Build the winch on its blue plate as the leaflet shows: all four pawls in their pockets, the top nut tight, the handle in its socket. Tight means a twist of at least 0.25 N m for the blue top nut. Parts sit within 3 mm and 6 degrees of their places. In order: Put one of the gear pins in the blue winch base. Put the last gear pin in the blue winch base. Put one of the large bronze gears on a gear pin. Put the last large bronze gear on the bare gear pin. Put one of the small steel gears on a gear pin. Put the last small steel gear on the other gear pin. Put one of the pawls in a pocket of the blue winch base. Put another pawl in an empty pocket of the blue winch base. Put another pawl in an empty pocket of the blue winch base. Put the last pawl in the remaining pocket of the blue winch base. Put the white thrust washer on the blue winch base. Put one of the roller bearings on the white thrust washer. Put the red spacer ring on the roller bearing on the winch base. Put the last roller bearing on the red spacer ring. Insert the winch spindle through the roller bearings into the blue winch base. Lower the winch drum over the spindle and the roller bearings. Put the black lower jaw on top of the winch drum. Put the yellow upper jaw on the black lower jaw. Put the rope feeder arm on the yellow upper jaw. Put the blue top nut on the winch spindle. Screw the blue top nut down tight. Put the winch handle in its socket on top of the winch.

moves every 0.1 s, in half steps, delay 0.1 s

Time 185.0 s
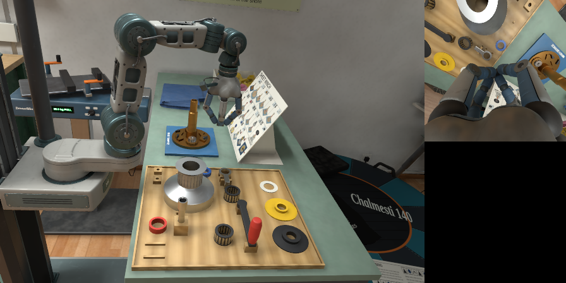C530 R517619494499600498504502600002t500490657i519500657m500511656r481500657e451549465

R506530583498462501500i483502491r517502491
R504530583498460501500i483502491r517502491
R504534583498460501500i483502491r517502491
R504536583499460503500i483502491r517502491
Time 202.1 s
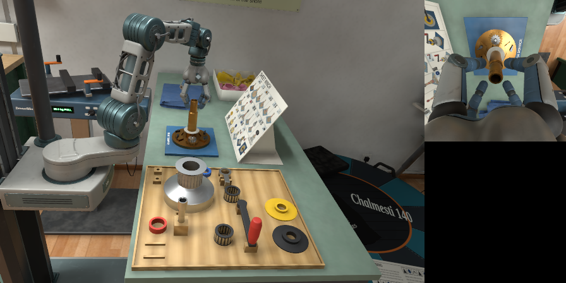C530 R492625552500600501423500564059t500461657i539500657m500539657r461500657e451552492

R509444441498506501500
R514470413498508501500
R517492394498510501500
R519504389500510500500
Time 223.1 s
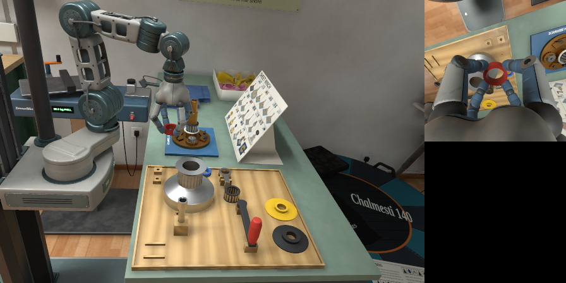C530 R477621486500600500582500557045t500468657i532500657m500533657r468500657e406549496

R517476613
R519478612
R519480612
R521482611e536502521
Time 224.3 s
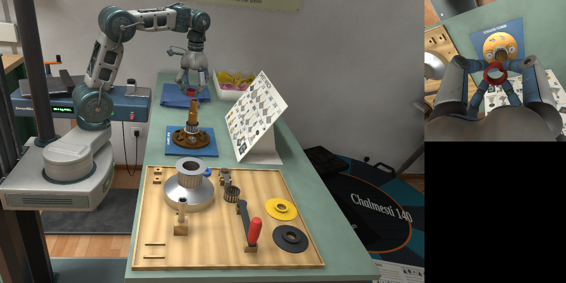C530 R490616549500600500582501557045t500468657i532500657m500533657r468500657e428553509

R512520517
hold
hold
hold
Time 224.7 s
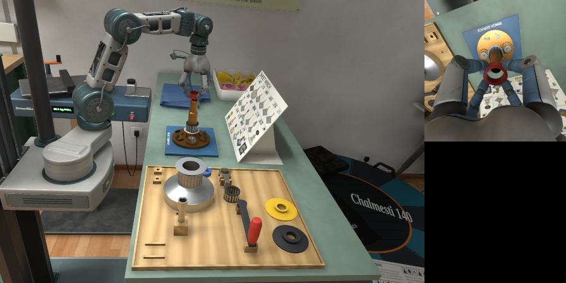C530 R492619552500600500582500557045t500468657i532500657m500533657r468500657e432554511

R501516502
R501534502
R501552502
R500560500
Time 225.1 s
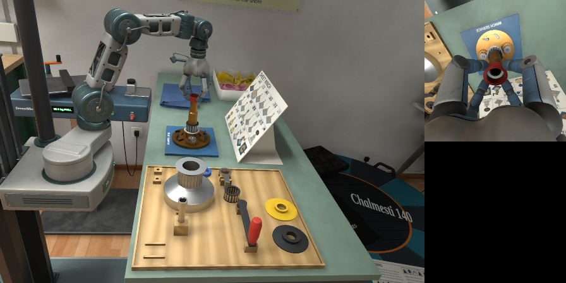C530 R492626552500600501582500557045t500468657i532500657m500533657r468500657e432555512

R500556500
R500544500
R500536500
R500536500
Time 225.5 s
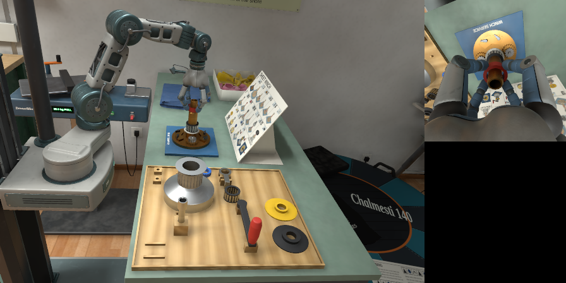C530 R492635552500600501582500557045t500468657i532500657m500533657r468500657e433556513

R500544500t500510496i481501492m501482493r518501492
R500552500e504514514
R500550500e504514514
R498540501
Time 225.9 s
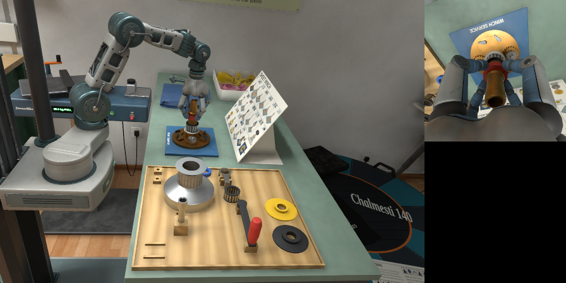C530 R492646552500600500582500557045t500468657i532500657m500532657r468500657e434558515

R499524498
hold
hold
R500498500
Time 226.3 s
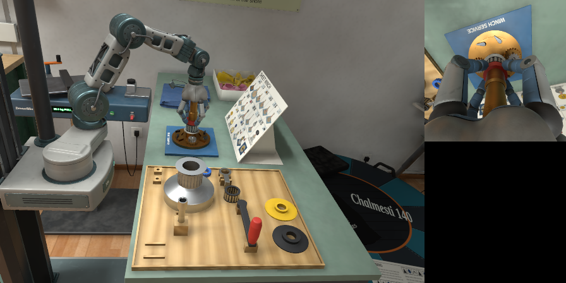C530 R492649552500600501582500557045t500468657i532500657m500532657r468500657e435558516

hold
Rt500505498i490500497m501491497r509500497
Rt500501500i499500500m500501500r499500500
Rt500498500i502500500m500502500r498500500
Rt500496500i504500500m500504500r496500500
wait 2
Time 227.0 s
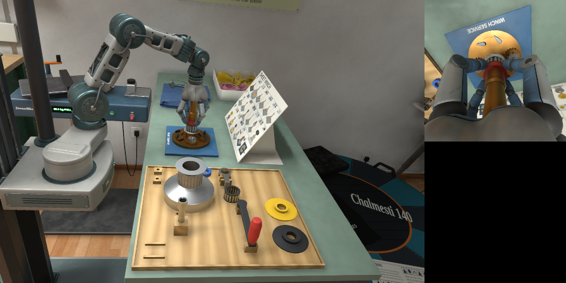C530 R492649552500600501582500557053t500464657i536500658m500536657r464500657e435558516

Rt500499500i502500500r498500500
Rt500499500i502500500m500501500
Rt500498501m500501500
Rm500501500r499500500
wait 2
R500474500
R500448500
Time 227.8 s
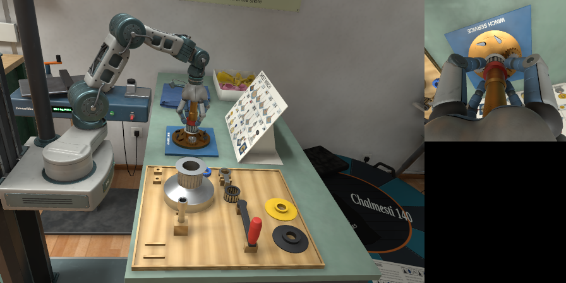C530 R492649552500600501582500557057t500461658i538500658m500538657r462500657e435558516

R500424500
R500414500
R502408499
R503410497t500498500i502500500m500503500r498500500
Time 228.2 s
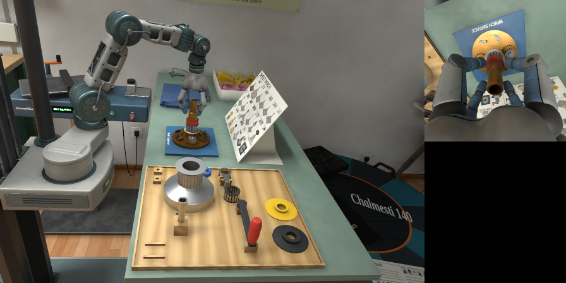C530 R492632553500600501582499557057t500461658i538500658m500538657r462500657e432555513

R511418484498498501500
R520430467m500502500
R537460440498496501500
R550488419500494500500
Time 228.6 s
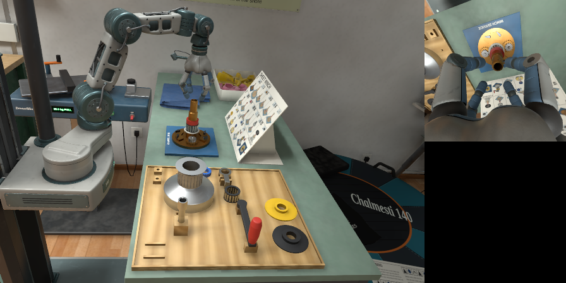C530 R495616548501600500581499558062t500459658i540500658m500540657r460500658e433554509

R555510406501492502500
R552518400501492502500
R549524398500492500500e521502473
R545526399499494498500
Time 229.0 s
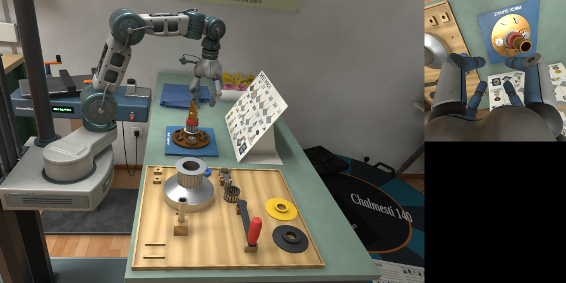C530 R505618528500600501578500563062t500459658i540500658m500540657r460500658e438553502

R542530401497494499500
R543534400498494501500
R542542401500492500500
R539548404500492500500
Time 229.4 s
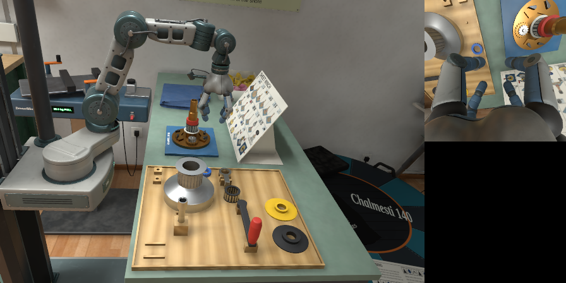C530 R514625508500600500575500566062t500459658i540500658m500540657r460500658e444554496

R536554408499492498500
R537560410499494498500
R533564411500494500500
R532566414500492500500
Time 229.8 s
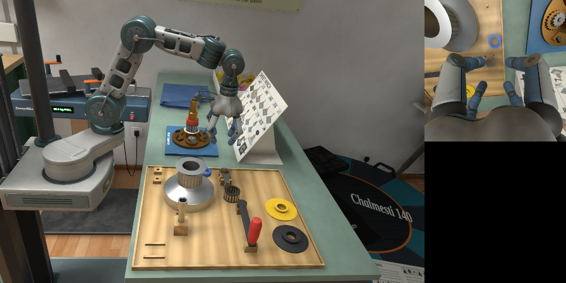C530 R522637488500600501571500571062t500459658i540500658m500540657r460500658e453556489

R531570416497492499500
R530572419497492499500
R529568426499494498500e546530466
R526562434499494498500
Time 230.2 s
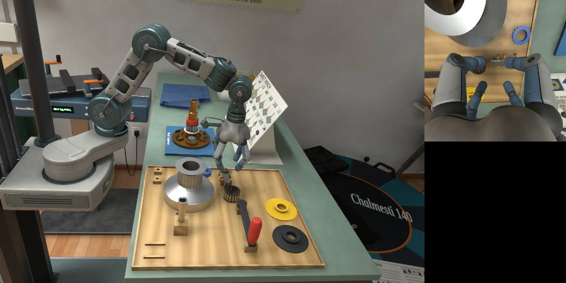C530 R527650473499600500567500574062t500459658i540500658m500540657r460500658e461559483

R518548451
R513534466499496498500
R507518482
hold
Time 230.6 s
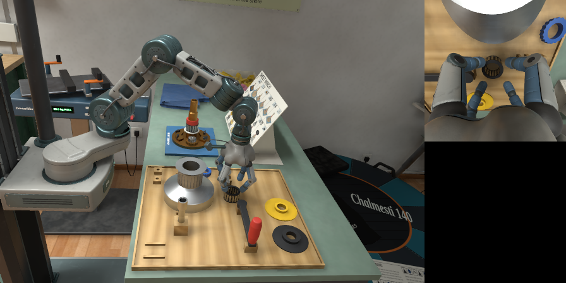C530 R532660462500600500564500577062t500459658i540500658m500540657r460500658e468564477

hold
hold
hold
R500512500
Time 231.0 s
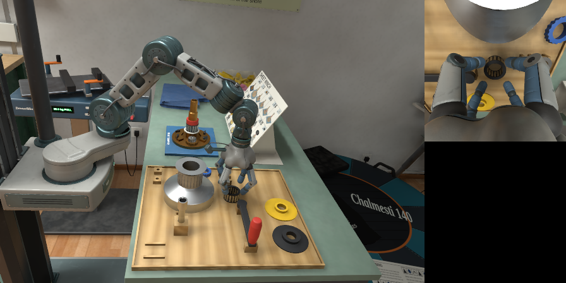C530 R532661461500600500564500577062t500459658i540500658m500540657r460500658e469564477

R500526500
R502528499
R500522500
R500512500
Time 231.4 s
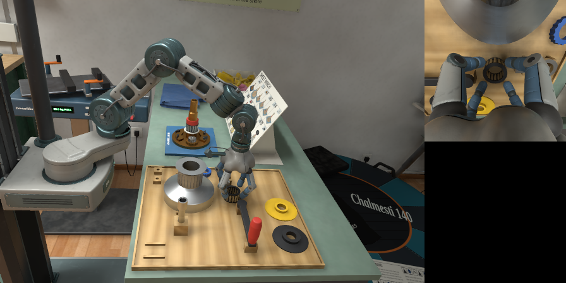C530 R532666461500600500564500577062t500459658i540500658m500540657r460500658e470565476

hold
hold
Rt500506500i494500500m500496500r505500500
hold
Rt500506500i494500500m500496500r505500500
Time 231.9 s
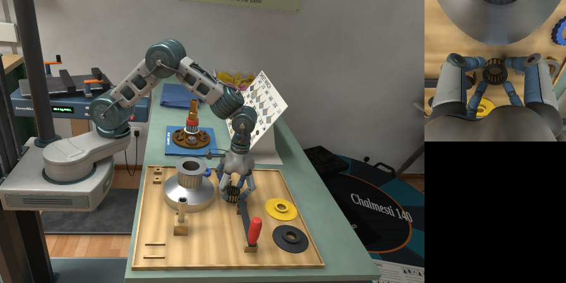C530 R532667461500600500564500577058t500462658i538500658m500539657r462500657e471566476

Ri494500500m500496500r505500500
Rt500500499i499500499m500496500r505500500
Rm500496500r500500499
Rt500505498i494500498m500497499r505500498
Rt500510498i486500496m500490497r512500496
Rt500514496i479500493m500484494r519500493
Rt500513496i479500493m500482493r520500493
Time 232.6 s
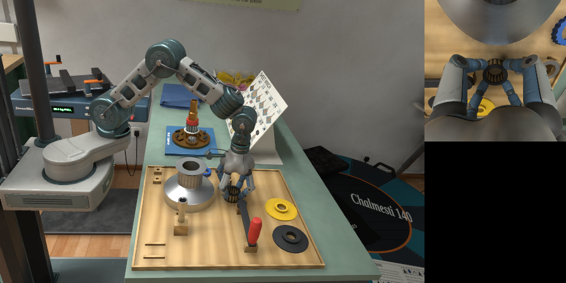C530 R532667461500600500564500577049t500466657i534500657m500535657r466500657e471566476

Rm500482493
hold
Ri480500492
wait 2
R499478503
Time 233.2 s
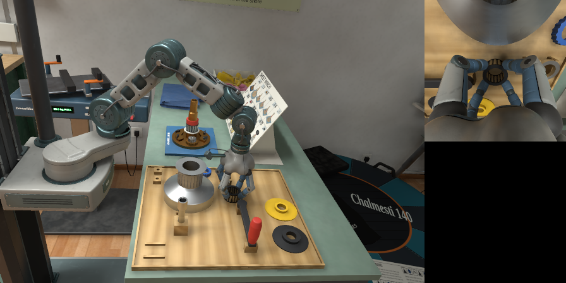C530 R532667461500600500564500577048t500467657i533500658m500534657r466500657e471566476

R498454505
R494436516
R487432530
R478430554
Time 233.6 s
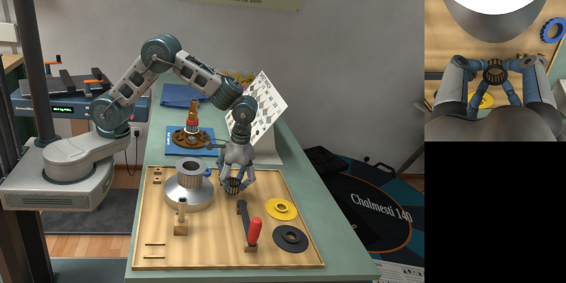C530 R531655464501600500564500577048t500467657i533500658m500534657r466500657e466561479

R471430572
R465434583
R463442589
R460448594
